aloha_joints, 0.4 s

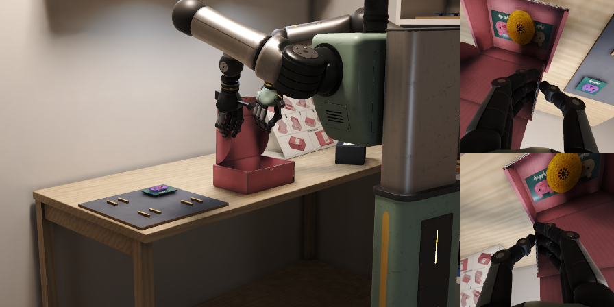R joints 111 17 -112 86 -72 7 76, 637 -90 188, 25 -3 -97, 11 99 0, 0, tips 0 -10 144, 23 3 146, 0 6 147, -23 6 146. L joints 117 26 -117 101 -61 7 94, 601 97 195, 27 -10 -96, -30 94 -18, 3, tips 0 12 145, 23 -7 146, 0 -8 146, -23 -9 147. Torso joints 697. Base. Camera -1130 1235 563, 81 -54 -21, -55 -83 -1
[2.039, 0.450, -2.041, 1.761, -1.064, 0.128, 1.644, 0.02, 0.000, 0.012, 0.145, 0.023, -0.007, 0.146, 0.000, -0.008, 0.146, -0.023, -0.009, 0.147, 1.937, 0.292, -1.961, 1.501, -1.248, 0.114, 1.319, 0.00, 0.000, -0.010, 0.144, 0.023, 0.003, 0.146, 0.000, 0.006, 0.147, -0.023, 0.006, 0.146, 0.697, 0.000, 0.000, 0.000]

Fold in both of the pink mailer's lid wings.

[1.958, 0.776, -2.004, 1.858, -0.756, 0.189, 1.379, 0.25, 0.000, 0.030, 0.144, 0.023, -0.023, 0.146, 0.000, -0.023, 0.147, -0.023, -0.023, 0.146, 1.936, 0.291, -1.961, 1.502, -1.247, 0.112, 1.321, 0.00, 0.000, 0.002, 0.139, 0.023, 0.001, 0.145, 0.000, -0.001, 0.144, -0.023, 0.000, 0.144, 0.698, 0.000, 0.000, 0.000]
